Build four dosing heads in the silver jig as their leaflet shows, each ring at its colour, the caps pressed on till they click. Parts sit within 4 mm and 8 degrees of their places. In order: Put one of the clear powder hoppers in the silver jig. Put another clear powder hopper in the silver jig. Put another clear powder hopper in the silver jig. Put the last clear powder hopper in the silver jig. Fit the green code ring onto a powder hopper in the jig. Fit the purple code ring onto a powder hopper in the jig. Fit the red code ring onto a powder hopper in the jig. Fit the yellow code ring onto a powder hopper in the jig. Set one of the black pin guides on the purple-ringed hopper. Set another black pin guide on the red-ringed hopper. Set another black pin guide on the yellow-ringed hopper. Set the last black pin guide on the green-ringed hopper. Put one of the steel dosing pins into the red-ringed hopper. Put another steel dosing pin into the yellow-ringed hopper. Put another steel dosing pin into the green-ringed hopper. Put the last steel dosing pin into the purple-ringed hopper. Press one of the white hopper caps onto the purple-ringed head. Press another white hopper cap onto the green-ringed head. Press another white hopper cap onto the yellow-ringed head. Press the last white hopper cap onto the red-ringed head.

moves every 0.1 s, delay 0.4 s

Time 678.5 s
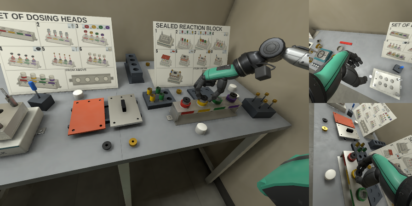C542 R552573344499600500410499544021t515528624i524565625m506565625r490543556l478542551e620522265 L356513300535593512581477446044t515483624i521424625m504424625r488424622l472422610e384510215 E474530

Rt500496500i500503500r500498506l501498506
Rm500501500l501499504
Rl500500503
Rr500500502l500500502
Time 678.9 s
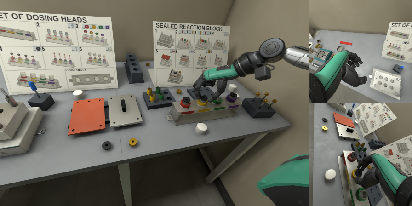C542 R552574344499600500410499544029t515525624i524569625m506569625r490543557l478541551e620522265 L356513300535593512581477446044t515483624i521424625m504424625r488424622l472422610e384510215 E474530

R500498500r500500502
R500495500r500500502
R500491499r500500502l501500501
R500488499
R498484499t500499500i500502500m500502500
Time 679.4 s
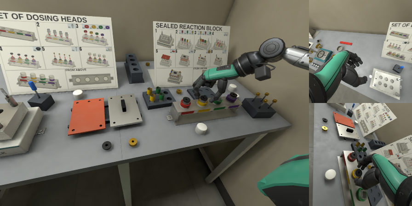C542 R552573344499600500410499544036t515521624i524572625m506572625r490540563l478540557e620522265 L356513300535593512581477446044t515483624i521424625m504424625r488424622l472422610e384510215 E474530

R495479498
R485478492
R472482485
R460490479
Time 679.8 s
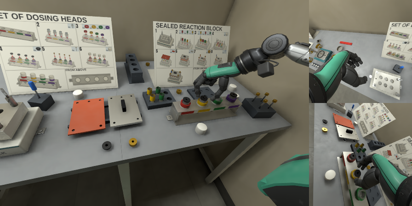C542 R552571344500600500410499544036t515521624i524572625m506572625r490540565l479540559e620521265 L356513300535593512581477446044t515483624i521424625m504424625r488424622l472422610e384510215 E474530

R454498476500501500500
R452504476
R452509476
R453512476500500500500
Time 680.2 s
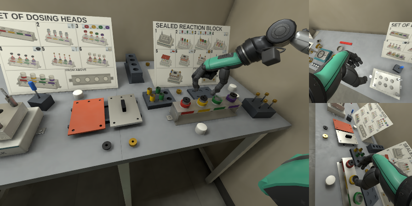C542 R546563341500600500410499544038t514521624i524574625m506574625r490540566l479540559e619522266 L356513300534593512581477446044t515483624i521424625m504424625r488424622l472422610e384510215 E474530

R453513476
R453514476
R453515477
R453515476
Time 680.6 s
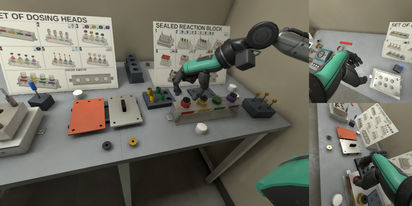C542 R527564331500600500411500545038t514521624i524574625m506574625r490540566l479540559e617525273 L356513300534593512581477446044t515483624i521424625m504424625r488424622l472422610e384510215 E474530

R453515476e464535537
R454516476
R454517477500500500500
R455519477
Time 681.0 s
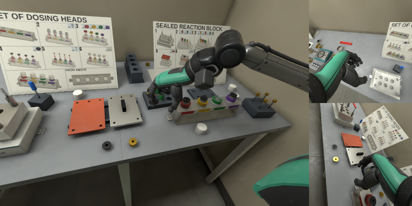C542 R508569321500600500411500545038t514521624i524574625m506574625r490540566l479540559e610538287 L356513300534593512581477446044t515483624i521424625m504424625r488424622l472422610e384510215 E474530

R456521478
R461523480
R469523483
R479521488
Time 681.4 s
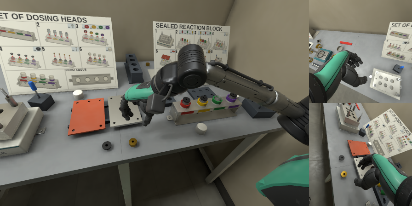C542 R490576312500600500411500545038t514521624i524574625m506574625r490540566l479540559e593551301 L356513300534593512581477446044t515483624i521424625m504424625r488424622l472422610e384510215 E474530

R489518493
R496512497
hold
R500501500
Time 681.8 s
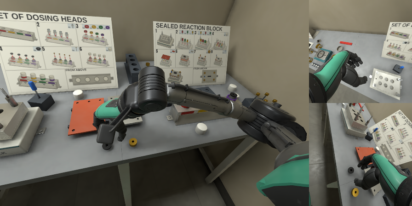C542 R474585304500600500411500545038t514520624i524574625m506574625r490540566l479540559e576562308 L356513300534593512581477446044t515483624i521424625m504424625r488424622l472422610e384510215 E474530

hold
hold
R500500500
R500501500
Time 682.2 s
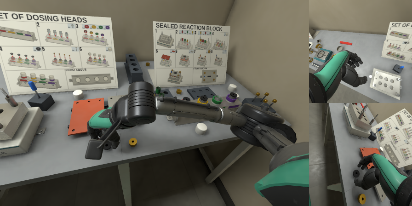C542 R471590302500600500411500545038t514520624i524574625m506574625r490540566l479540559e574565307 L356513300534593512581477446044t515483624i521424625m504424625r488424622l472422610e384510215 E474530

R499503499
R499504499
R499505499
R500506500
R500506500
R500505500
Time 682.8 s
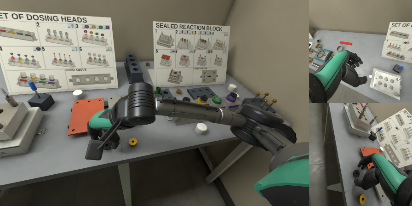C542 R471591302500600500411500545038t514520624i524574625m506574625r490540566l479540559e574565307 L356513300535593512581477446044t515483624i521424625m504424625r488424622l472422610e384510215 E474530

R500504499
hold
R501502500
R501502500
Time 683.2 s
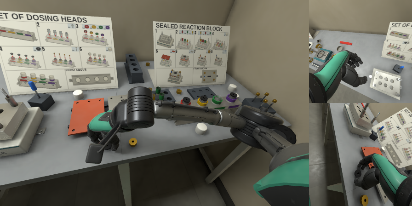C542 R470593302500600500411500545038t514520624i524574625m506574625r490540566l479540559e574566306 L356513300535593512581477446044t515483624i521424625m504424625r488424622l472422610e384510215 E474530

R500503500
R500500500
Rt501499501i499499500
hold
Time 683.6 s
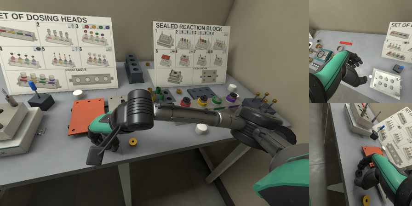C542 R470594301500600500411500545038t515520624i524574625m506574625r490540566l479540559e574566306 L356513300535593512581477446044t515483624i521424625m504424625r488424622l472422610e384510215 E474530

hold
hold
Ri501500500
R500500500
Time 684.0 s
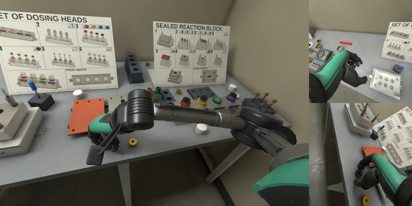C542 R470594301500600500411500545038t515520624i523573625m506574625r490540566l479540559e574566306 L356513300535593512581477446044t515483624i521424625m504424625r488424622l472422610e384510215 E474530

hold
R500499500500501500500t500504500i500497500m500497500
Rt500510500i500491500m500491500
Rt500513499i500489500m500489500
Rt500505499
Rt500504499i499499500m500499500
Rt501509497i499498498m500499498r500500497l500500498
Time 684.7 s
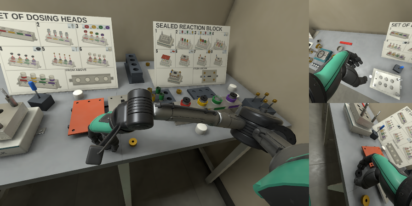C542 R470594301500600500411500545034t515522625i524571625m506572625r490540566l479540559e574566306 L356513300535593512581477446044t515483624i521424625m504424625r488424622l472422610e384510215 E474530

Rt501514496i499496498m500497498
Rt501512497r500500497l500500497
Ri499494499m500495499r500500497
Rm500495498l501501498
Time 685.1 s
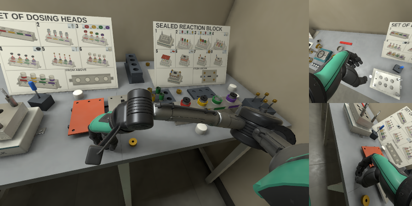C542 R470594301500600500411500546021t515528624i524565626m506565625r490540566l479540559e574566306 L356513300535593512581477446044t515483624i521424625m504424625r488424622l472422610e384510215 E474530

Rt501509498m500494498r500500497l501501498
Rl500501498
Rt501510497i499494498m500495498r500501497l500500498
hold
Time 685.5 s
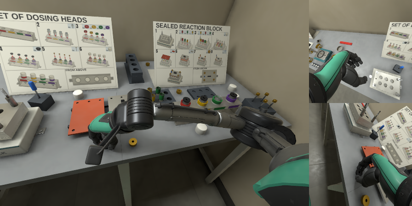C542 R470594301500600500411500546019t515531624i524565625m506566625r490540561l479540556e574566306 L356513300535593512581477446044t515483624i521424625m504424625r488424622l472422610e384510215 E474530

R500496499r500501498l500501498
R500491499
R500483500
R500477500r499501499l500500499
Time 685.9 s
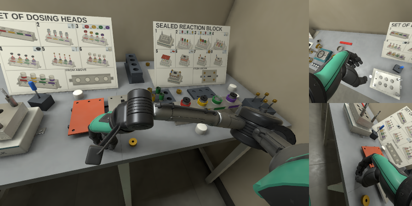C542 R470594302500600500411500546019t515530624i524564625m506565625r490541558l479541553e574566306 L356513300535593512581477446044t515483624i521424625m504424625r488424622l472422610e384510215 E474530

R504471502
R510468503500501500500
R522468509500502500500
R534470515500504500500
